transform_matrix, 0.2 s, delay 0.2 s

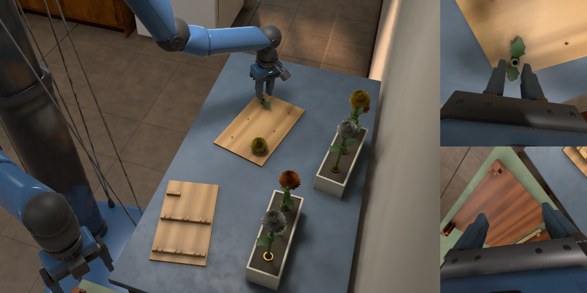R 441 -215 210, 7 0 -100, 20 98 1, 94. L 269 622 53, 0 0 -100, -38 -93 0, 29. Base. Camera 905 -324 1048, -44 50 -75, 75 66 0
right matrix: -0.978 0.198 0.070 0.441 0.198 0.980 0.000 -0.215 -0.069 0.014 -0.998 0.210; gripper: 0.094
left matrix: 0.925 -0.380 0.000 0.269 -0.380 -0.925 0.000 0.622 -0.001 0.000 -1.000 0.053; gripper: 0.029
base: 0.000 0.000 0.000

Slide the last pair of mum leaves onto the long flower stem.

right matrix: -0.978 0.198 0.070 0.441 0.198 0.980 0.000 -0.216 -0.068 0.014 -0.998 0.210
left matrix: 0.924 -0.382 -0.001 0.270 -0.382 -0.924 0.002 0.623 -0.001 -0.001 -1.000 0.050
